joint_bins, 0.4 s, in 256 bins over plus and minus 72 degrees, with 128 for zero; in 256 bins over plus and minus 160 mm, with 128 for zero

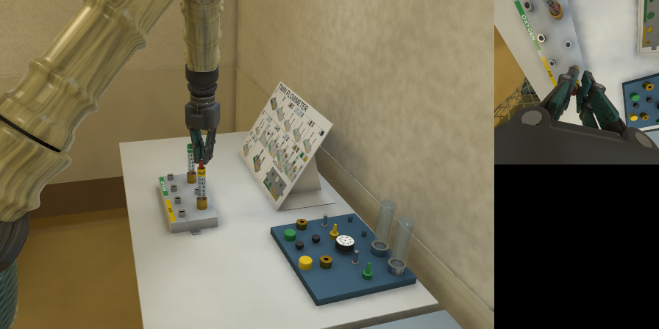R joints 136 7 29 102 -36 -45 22, 726 -32 192, 0 0 -100, 37 -93 0, 11. Torso joints 691. Base. Camera -102 -822 743, 71 54 -45, 62 -78 3

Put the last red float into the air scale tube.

127 127 127 128 128 130 128 20 128 128 128 128
